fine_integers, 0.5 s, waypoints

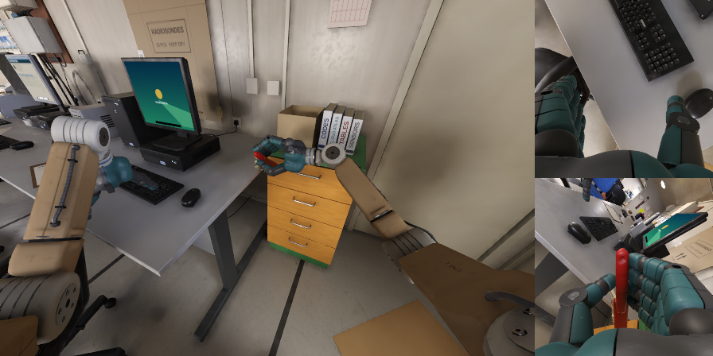R 742 -234 197, 69 69 -21, 54 -31 78, 16, tips 0 -26 180, 43 16 183, 14 16 183, -14 16 183, -43 16 183. L 750 272 141, 42 19 -89, 30 -95 -7, 156, tips 0 97 180, 43 -93 183, 14 -93 183, -14 -93 183, -43 -93 183. Head -20 33. Camera 138 -32 515, 78 -29 -55, -34 -94 0
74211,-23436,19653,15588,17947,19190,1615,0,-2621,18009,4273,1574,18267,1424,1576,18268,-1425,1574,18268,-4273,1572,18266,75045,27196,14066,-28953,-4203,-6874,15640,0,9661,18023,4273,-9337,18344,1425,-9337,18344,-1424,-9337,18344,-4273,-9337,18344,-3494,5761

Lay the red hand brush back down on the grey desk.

75091,-17600,18740,12625,24224,13501,120,0,-426,17240,4273,512,17795,1424,774,17967,-1424,608,17910,-4273,572,17865,75082,27169,14045,-28971,-4205,-6871,15640,0,9661,18023,4273,-9337,18344,1424,-9337,18344,-1425,-9337,18344,-4273,-9337,18344,-3499,5768
